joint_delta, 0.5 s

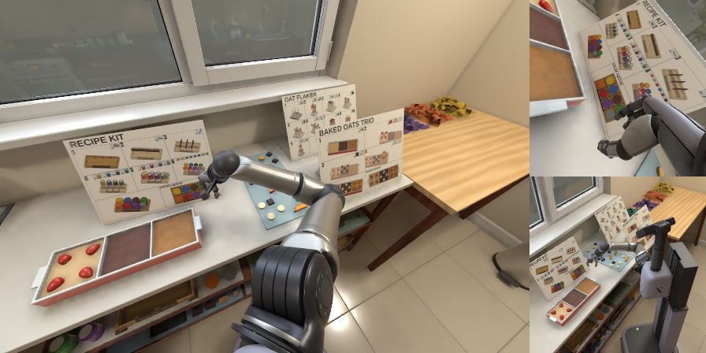R joints 148 115 45 127 -121 -78 34, 404 -368 99, 2 1 -100, 96 -27 1, 26, tips 13 13 104, 12 67 106, 6 37 62, -8 34 55. Torso joints 658. Base. Head -67 45. Camera 81 -77 573, 27 -65 -71, -92 -38 0

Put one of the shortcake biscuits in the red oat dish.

R482580619360466466398500i500500500m500500500r500500500 T501 B500500500
